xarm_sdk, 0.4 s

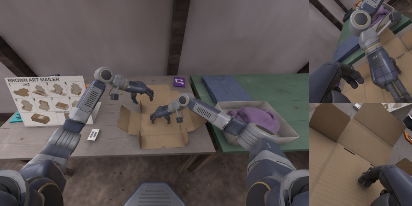R 493 -39 16, 1 2 -100, 12 99 2, 86, tips 15 -4 124, 24 96 125, 6 98 125, -10 40 66, -21 39 60. L 532 61 174, 10 -19 -98, -19 96 -20, 66, tips 15 -6 124, 24 -87 125, 6 -87 125, -10 -40 66, -21 -39 59. Base. Head 0 48. Camera 109 1 623, 67 0 -74, 0 -100 0
right.set_servo_cartesian([493.0, -39.1, 16.4, 179.1, 0.3, 173.3])
right.set_gripper_position(758)
right.move_thumb(15.5, -3.5, 124.1)
right.move_index(24.1, 96.5, 125.2)
right.move_middle(6.4, 97.8, 125.2)
right.move_ring(-9.8, 40.2, 65.9)
right.move_little(-21.1, 39.4, 59.8)
left.set_servo_cartesian([532.1, 60.9, 174.3, -168.2, 3.6, -168.1])
left.set_gripper_position(585)
left.move_thumb(15.2, -6.1, 124.5)
left.move_index(23.7, -87.3, 125.2)
left.move_middle(6.1, -87.1, 125.4)
left.move_ring(-9.8, -40.2, 66.4)
left.move_little(-21.0, -39.4, 59.5)
base.move(0.0, 0.0, 0.0)
head.move(0.0, 48.0)

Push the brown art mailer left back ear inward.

right.set_servo_cartesian([489.8, -44.1, -0.4, 180.2, -0.4, 173.8])
right.set_gripper_position(625)
right.move_thumb(14.5, -1.5, 125.1)
right.move_index(23.7, 96.2, 125.2)
right.move_middle(7.3, 93.3, 127.1)
right.move_ring(-9.9, 40.4, 65.0)
right.move_little(-21.7, 39.1, 59.1)
left.set_servo_cartesian([589.6, 84.8, 152.0, -177.6, 8.8, -174.6])
left.set_gripper_position(298)
left.move_thumb(15.1, -22.9, 124.5)
left.move_index(23.7, -70.9, 125.3)
left.move_middle(6.1, -71.3, 125.3)
left.move_ring(-9.9, -40.2, 66.4)
left.move_little(-21.4, -39.1, 59.7)
head.move(-0.1, 48.0)
